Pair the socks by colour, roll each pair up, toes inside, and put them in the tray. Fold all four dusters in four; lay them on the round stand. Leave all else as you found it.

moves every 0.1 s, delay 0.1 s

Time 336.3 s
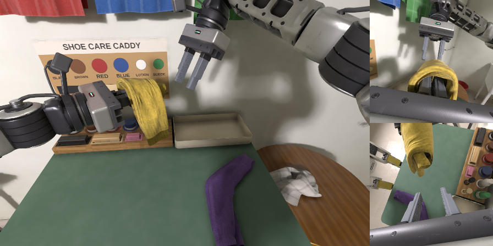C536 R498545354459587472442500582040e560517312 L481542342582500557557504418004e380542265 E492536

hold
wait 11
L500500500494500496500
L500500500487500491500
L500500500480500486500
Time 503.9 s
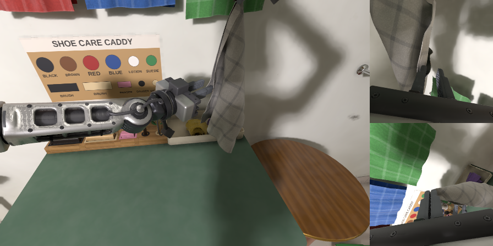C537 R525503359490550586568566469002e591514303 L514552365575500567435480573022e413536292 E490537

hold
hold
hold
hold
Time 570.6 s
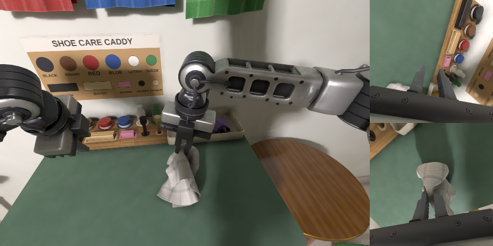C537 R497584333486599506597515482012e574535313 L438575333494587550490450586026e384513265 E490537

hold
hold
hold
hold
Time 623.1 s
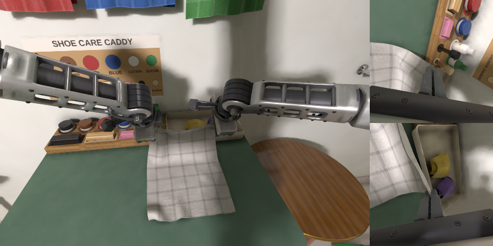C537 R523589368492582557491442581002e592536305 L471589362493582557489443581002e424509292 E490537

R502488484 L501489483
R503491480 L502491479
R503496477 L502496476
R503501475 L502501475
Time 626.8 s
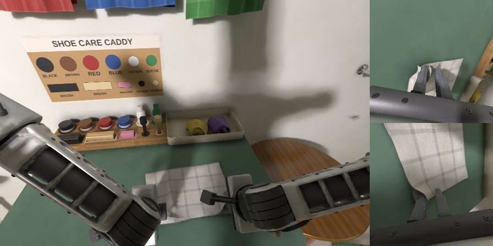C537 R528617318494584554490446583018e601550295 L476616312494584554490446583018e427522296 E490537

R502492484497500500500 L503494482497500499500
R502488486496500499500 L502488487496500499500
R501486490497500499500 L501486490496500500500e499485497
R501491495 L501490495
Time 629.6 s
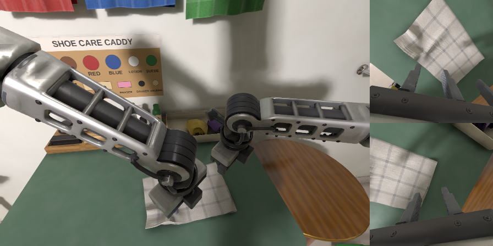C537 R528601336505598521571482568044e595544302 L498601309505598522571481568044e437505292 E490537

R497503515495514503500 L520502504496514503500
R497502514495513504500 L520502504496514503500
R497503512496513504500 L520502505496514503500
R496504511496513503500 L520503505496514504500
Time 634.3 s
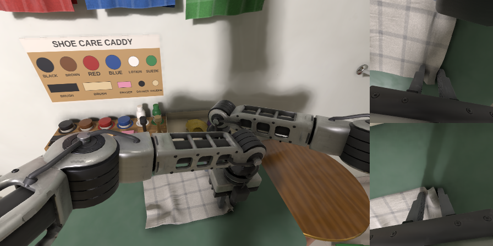C537 R521620348495600499598505519028e581554307 L527620317495600499598505519027e464549293 E490537

L497503500
R498503499499500500497 L498503500500500500497
R497503499 L497503500
R498503499500499500497 L498504500500500500497
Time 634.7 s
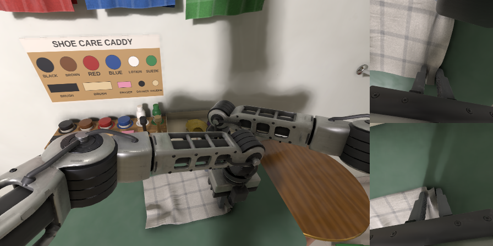C537 R520620348495600499598505518021e581555307 L527620317495600499598505519021e463549294 E490537

R498503499
R498503499500500500497 L498504500500500500497
hold
R498503499499500500497 L498504500500500500497
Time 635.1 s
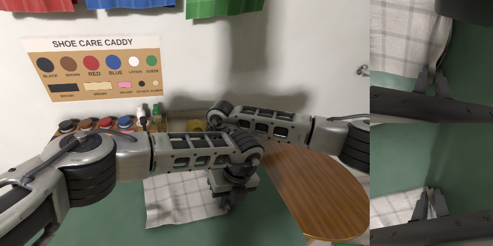C537 R519620348495600500598505519015e581555308 L526620317495600499598505519016e463549294 E490537

hold
R499503499500500500497 L498504500500500500497
R498503499
R498503500499500500497 L497504500500500500497
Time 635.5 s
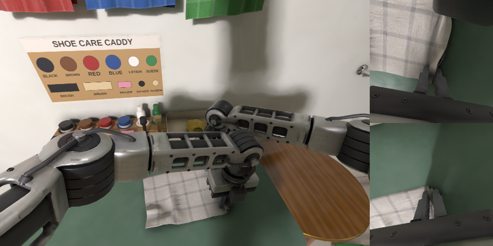C537 R519620348495600499598505519009e580555308 L526620317495600499598505519013e462549294 E490537

R498503499499500500500
L497504500
R497503499 L496504500
hold
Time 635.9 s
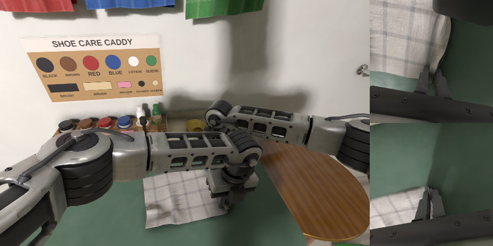C537 R519620348495600499598505519007e580555308 L525620317496600500598504519013e461549294 E490537

L496504500500500501497
hold
hold
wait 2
R496498499500500500500 L495499500500500500500
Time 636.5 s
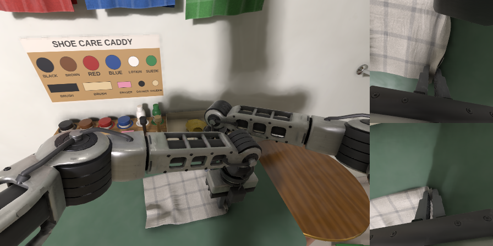C537 R518620348495600499598505519007e580555308 L525620317496600500598504519012e461549294 E490537

R494492499500500499500 L494493500500500499500
R493483500501499498500 L494484500500499498500
R494476499501499497500 L493477500500499498500
R496473499 L493474500500501499500
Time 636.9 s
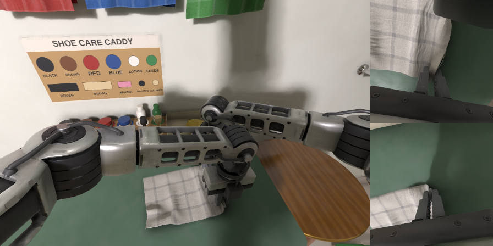C537 R516613347498600500598502520006e578552309 L522614317498600500598502520012e456546296 E490537

R498472500500502499500 L493472499500502499500
R500472500500504501500 L493472499500504501500
R500472500499505502500 L493472498499505502500
R501472500499506502500 L493472498499505502500
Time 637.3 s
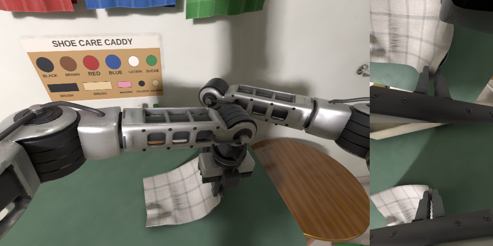C537 R515603347497600500599502516006e578548310 L520603317497600500599503516012e452541297 E490537

R500472500499506502500 L493471499499506502500
R500471500500506502500 L494471499500506503500
R501472500500507502500 L496472499500507503500
R502475499500508503500 L497475501501508502500
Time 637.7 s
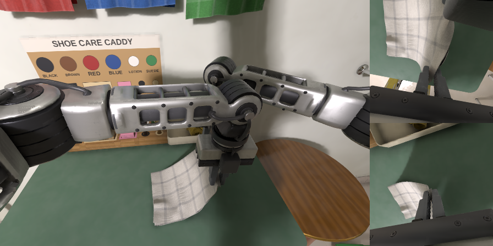C537 R515590347494600500600506507006e580543310 L517590316494600500600506507012e450534298 E490537

R503478500500510503500 L498479502502508502500
R505481500500511502500 L500481502503508502500
R508482500500511502500 L500482501504509502500
R510483500501512503500 L500483502504509502500
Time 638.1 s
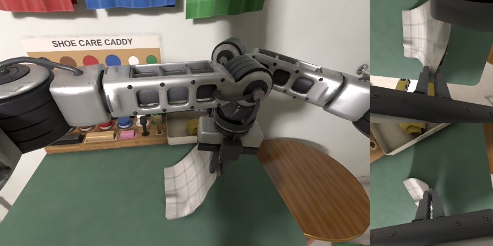C537 R518580347490599502599510490006e584539309 L516580317491599505599509493012e451526297 E490537

R511484499501512503500 L500483502504509502500
R513484499500511502500 L501484502504509501500
R514485499500511502500 L501485502504509501500
R515487499501511503500 L501487503504508502500
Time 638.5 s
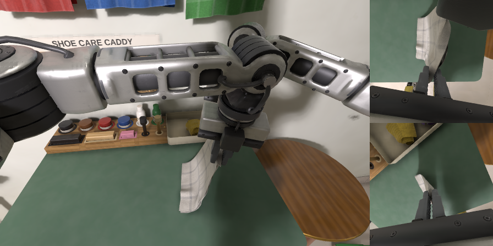C537 R522573347487599504596514475006e588537307 L517573317491599512598512481012e451522297 E490537

R516488499501512503500 L501488502504508502500
R516489498500512502500 L501489502503509501500
R516491498500511502500 L501490502503509501500
R516493498501511502500 L502493502504509501500
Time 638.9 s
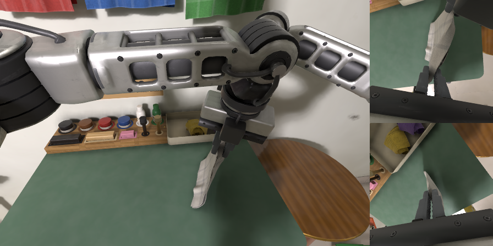C537 R529568346484598508589518459006e594536303 L517568318490598518594515470012e451519296 E490537

R515495497501512503500 L502495502504509501500
R514497497501512503500 L502497502504508501500
R514498497501511502500 L502498502504508500500
R515498497502511502500 L504499501505509499500
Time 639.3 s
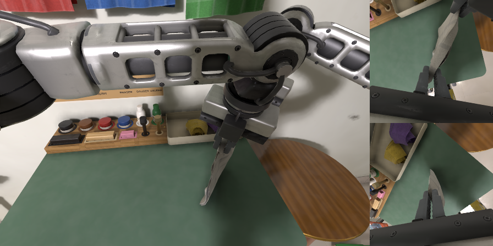C537 R536566345482598513580522444006e601535298 L518566319492596525589519459012e451516296 E490537

R515498496503511502500 L504498502505508499500
R515499494503511502500 L506499502504508499500
R515499494503511502500 L507499502504508499500
R515499494502511502500 L507499501504509499500
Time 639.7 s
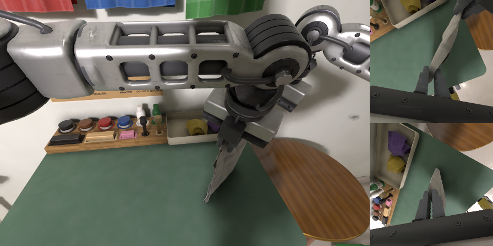C537 R542565342482596520569527433006e607535292 L520566320497594533584520449012e450516296 E490537

R516499493502511502500 L508498501504509499500
R516499492503512502500 L509499501504508499500
R517499491503512502500 L510499501504508499500
R517498491502511502500 L511499501504508499500
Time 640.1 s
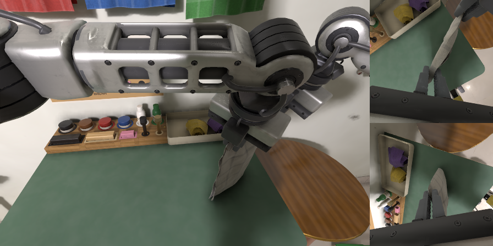C537 R550565339483595528553533422006e615535282 L524565321504592539576523439012e450515296 E490537

R517499491502511502500 L511499502505509499500
R517500490502511502500 L511499502505509499500
R517500489503511502500 L511499501504508499500
R517499489503511502500 L512499501504508499500
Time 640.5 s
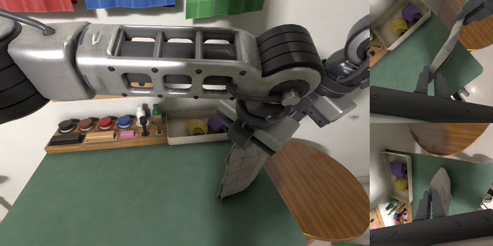C537 R557565335485593533541536416006e619534275 L529565321510589544569526432012e451515296 E490537

R516499490502510502500 L511500501504507499500
R513499492501508501500 L509500501503506499500
R509500494501506501500 L506500500502504499500
L503500500
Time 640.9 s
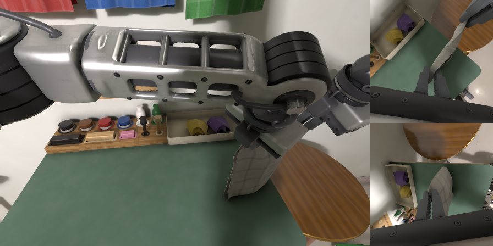C537 R563564331488592538528540413006e623533266 L533564322515587547562529427012e452515295 E490537

L501500500500501500500
R501500500
hold
hold
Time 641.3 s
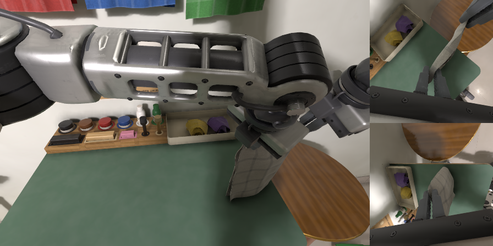C537 R564564330488592538527540412006e623532264 L534564321516587547561529426012e452515295 E490537

hold
hold
hold
hold
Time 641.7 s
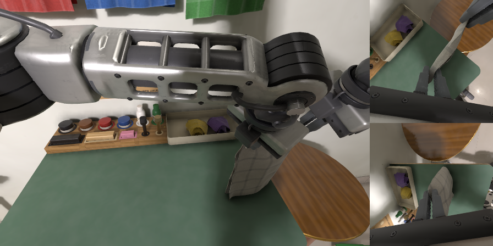C537 R564564330488592538527540412006e623532264 L534564321516587547561529426012e452515295 E490537

hold
hold
hold
R502501500501502500500 L502501502501501500500
R504503501502504500500 L504502504501503500500
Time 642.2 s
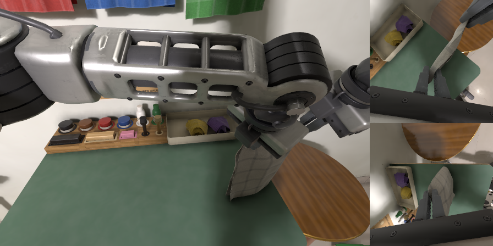C537 R564564330488591539526540412006e623532263 L534564322516587547561529426012e453516295 E490537

R506505501502506500500 L506505506501505500500
R508506501502507501500 L506506508502506500500
R508508502503508501500 L506508510503507500500
R508509503503508500500 L506509511503508500500
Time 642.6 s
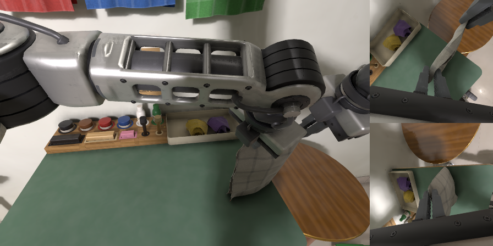C537 R566566331491590542519543412006e624532261 L536566324519586548556530423012e453517296 E490537

R506511505502506500500 L504511513502506500500
R504512507501504500500 L501512516501503500500
R502513511501502500500 L499513517501501501500
R499514516501501500500 L498513517e502513502
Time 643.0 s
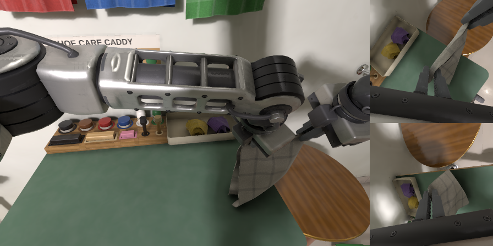C537 R569571333495589545511546412006e624532260 L537571330523584549549533419012e453520296 E490537

R498513518 L498513517e501513502
R497512519 L497513517
R496512519501500500500 L497512516501500500500
R496512519 L497512516
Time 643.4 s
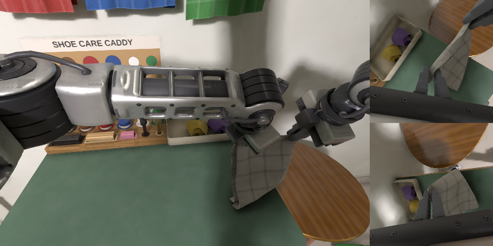C537 R568577340495589546510546412006e623534265 L537577337523584549549534420012e453526297 E490537

R497512518 L497513516
R497513518 L497513516
R498515517 L498514516
R498515517 L498515517
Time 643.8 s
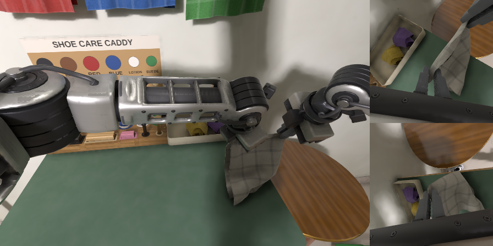C537 R566584349495588546510547412006e620538273 L535584345523584550549534420012e454530297 E490537

R498515517 L498515517
R498515516 L498515517
R498515516 L498515516
R498515516e494502511 L498516515
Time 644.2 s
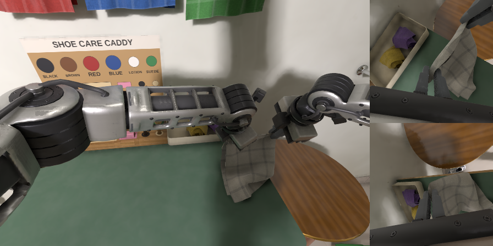C537 R566590356495588547510547412006e617542278 L535590353523584550549534420012e457535297 E490537

R498515515e494503510 L498515515
R498513514 L498514514
R499512511 L498511511
R499508508 L498509507
